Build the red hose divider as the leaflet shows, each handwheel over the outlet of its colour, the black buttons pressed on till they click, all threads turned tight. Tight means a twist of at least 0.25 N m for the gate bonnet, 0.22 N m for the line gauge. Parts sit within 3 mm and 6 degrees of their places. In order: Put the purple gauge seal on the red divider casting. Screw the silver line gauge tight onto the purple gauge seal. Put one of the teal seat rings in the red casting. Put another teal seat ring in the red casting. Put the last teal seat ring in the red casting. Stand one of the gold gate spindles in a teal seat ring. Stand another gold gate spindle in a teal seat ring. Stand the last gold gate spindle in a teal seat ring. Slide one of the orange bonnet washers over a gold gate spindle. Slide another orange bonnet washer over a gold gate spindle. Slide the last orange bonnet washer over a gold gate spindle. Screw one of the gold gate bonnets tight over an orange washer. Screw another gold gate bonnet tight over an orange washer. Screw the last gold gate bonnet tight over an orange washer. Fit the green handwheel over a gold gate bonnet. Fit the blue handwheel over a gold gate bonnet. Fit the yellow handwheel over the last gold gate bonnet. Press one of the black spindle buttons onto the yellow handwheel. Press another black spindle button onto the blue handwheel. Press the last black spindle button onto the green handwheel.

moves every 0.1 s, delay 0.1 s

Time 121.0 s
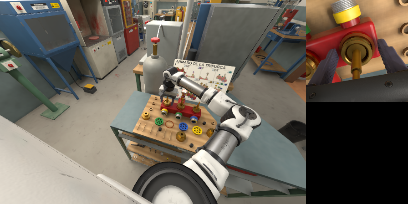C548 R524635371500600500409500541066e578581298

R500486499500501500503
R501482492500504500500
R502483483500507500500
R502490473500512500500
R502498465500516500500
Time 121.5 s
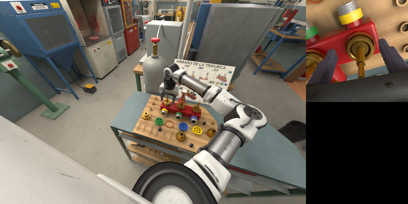C548 R525628364500600500413500550069e581578293

R503505461500518500500
R503509460499518500500
R503513460499518500500
R503516461499517500500e515511472
R503521468500514500500
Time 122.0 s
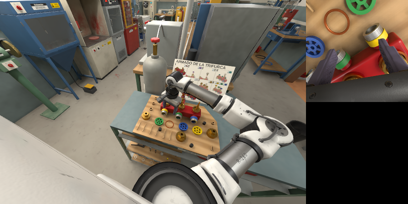C548 R526632346500600500431500573069e590580279

R502525477500510500500
R501524488
R500519495499502500500
R500511499
hold
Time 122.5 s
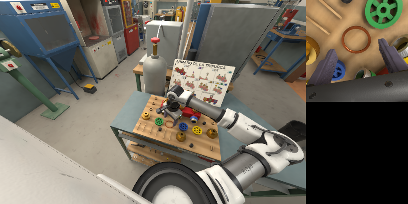C548 R527643337500600500441501581069e592586274

hold
hold
R500507500
R501514500
R501518499500500501500
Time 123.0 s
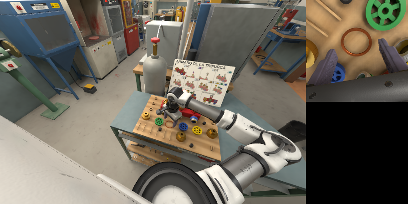C548 R527647337500600499441501581069e592587274

R501517500
R500511500
hold
hold
R500500499500500500484
hold
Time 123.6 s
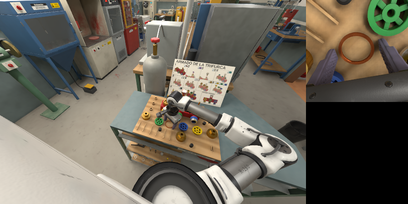C548 R527651337500600500441500581069e592589273

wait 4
R500501500500500500496
hold
hold
R500493500
R501483501
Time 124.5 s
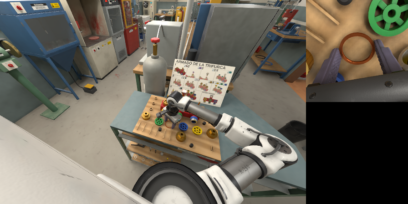C548 R527650337500600500441500581057e592589273

R507468503500497500500e502488497
R514458506500494500500
R525458510500491500500
R533462513500487500500
R539465515500485500500
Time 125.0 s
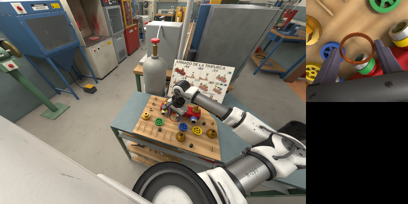C548 R539630342499600500429500570057e593581270

R542467516500484500500
R542469517500483499500
R543470517500483499500
R544474517500483499500e498477498
R544480517500483500500e498479498
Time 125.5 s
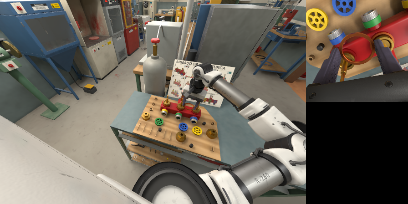C548 R559616350500600500413500549057e594571267

R538493515500485500500
R529507512500488500500
R516525507500493499500
R506536502501497499500
R500534500
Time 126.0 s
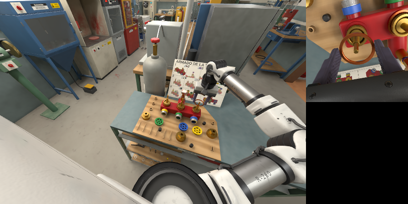C548 R572622355500600500405500533057e594573267

R500524500
R500512500
hold
hold
hold
R500504500
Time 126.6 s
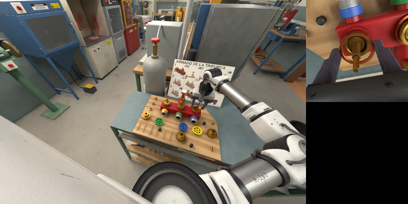C548 R572628355500600500405500533057e594576267

R500509500
R500511500
R500511500
R500512499
R499512500500500500510
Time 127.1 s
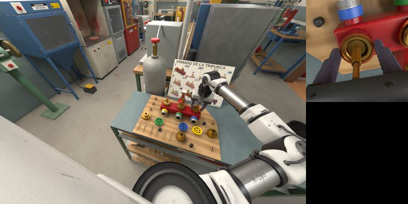C548 R572634354500600500405500533057e594579266

R500508500
hold
hold
hold
hold
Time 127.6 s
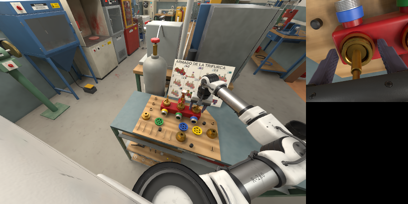C548 R572635355500600500405500533067e594580266

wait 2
R500492500
R501483499500500500503
R504470493
R507462486500499500500
R510467482
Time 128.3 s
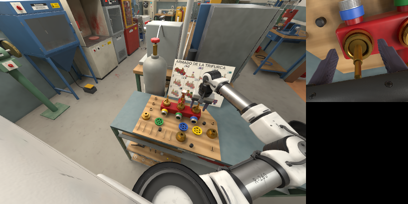C548 R573627353500600500405500532070e595574263

R511480480500499500500
R514500475500498500500
R517516469500497501500
R520525464499497501500
R521528461499497500500
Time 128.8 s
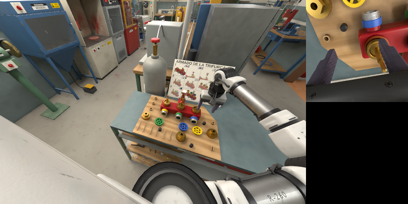C548 R581625337500600500404500528070e597575248

R521528460500497500500
R520526462500497500500e500518459
R516520471
R510514482
R504506492
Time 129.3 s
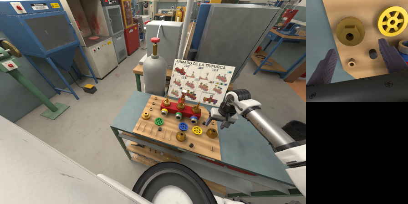C548 R590636322500600500403500525070e597582230

R501502497
hold
hold
R500505499
R500512498
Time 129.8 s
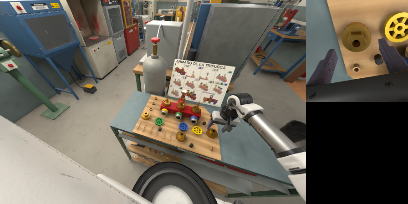C548 R591638320500600500403500525070e597583229

R500521498
R500527499
R500524500
R500517500
hold
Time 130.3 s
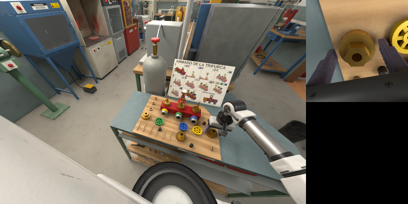C548 R591649319500600500403500525070e597588229

R500503500
R500500500
R500500500500500500481
R500500500
hold
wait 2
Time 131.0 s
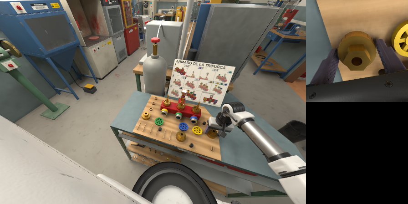C548 R591650320500600500403500525056e597588229

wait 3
R499492502
R497482505500499500500
R493469514500496500500
R488460524500493500500
R485455530500492500500
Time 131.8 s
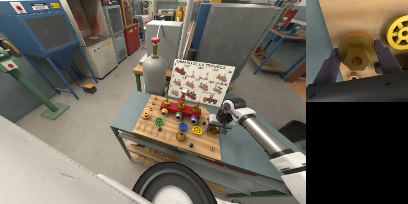C548 R589641323500600500402500521056e597582235

R483454532500492500500e500480537
R483454533500492500500
R483456533500492500500
R482459536500491500500
R480467538500490500500
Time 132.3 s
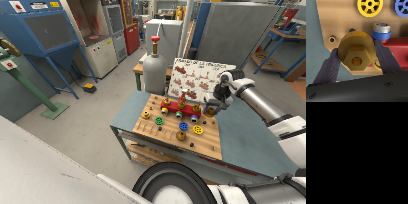C548 R579614342500600500400500505056e596569255

R481484536500491500500
R484501530500492500500
R491513518
R496517507
R500512500
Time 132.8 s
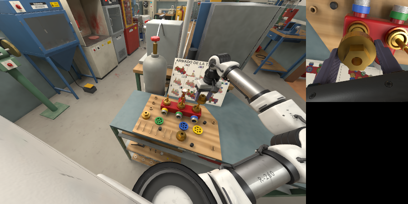C548 R572613355500600499400500494056e593569268

hold
hold
R500499500
R500500500
R500504500
R500509499
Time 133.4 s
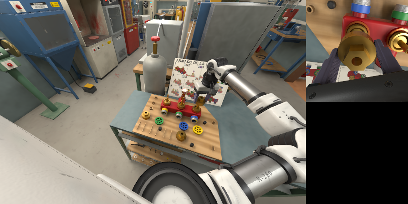C548 R572615355500600500400500494056e593570268

R500516499
R500520500
R499521500
R499518500
R500515499
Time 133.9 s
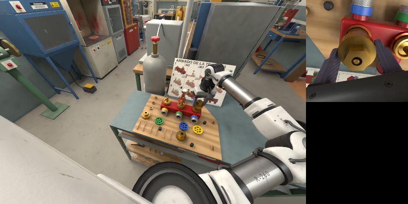C548 R572625355500600500400500494056e594575267

R500512500
R500509500
R500507500
hold
R500501500
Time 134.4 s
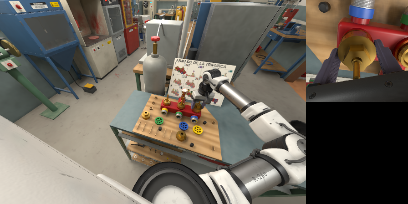C548 R572630355500600500400500494056e594577267

hold
hold
R500500500500522500490
R500500500500545500500
R500500500501556499500
R500500500501557499500
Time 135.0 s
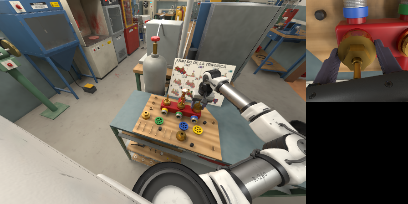C548 R572630355500600500406500534056e594576267

R500500500500557500500
R500500500500557500500
R500500500500557500500
R500500500500557500500e500499500
R500500501500557500500
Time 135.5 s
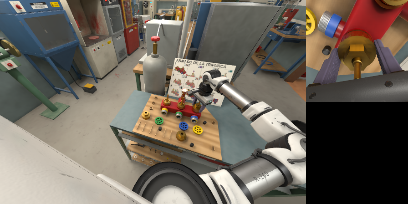C548 R572630355500600500491500600056e594574267

R500500501500558499500
R500500501500558499500
R500500500500557500500
R500500500501557500500
R500500500501557499500
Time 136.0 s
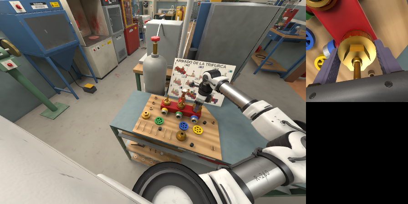C548 R572630355500600500574500567056e594572267

R500500500500557499500e500498499
R500500500500557499500
R501500500500557499500
R501500500500557499500
R501500500500557499500
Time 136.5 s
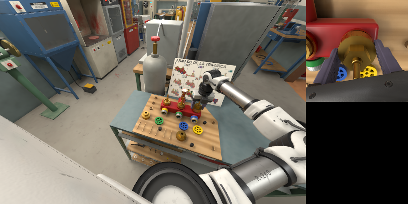C548 R572630355499600500596501471056e594570266

R501500500500557499500
R500500500499557499500
R500500500499557499500
R500500500499557499500
R501500500500557499500e499495501
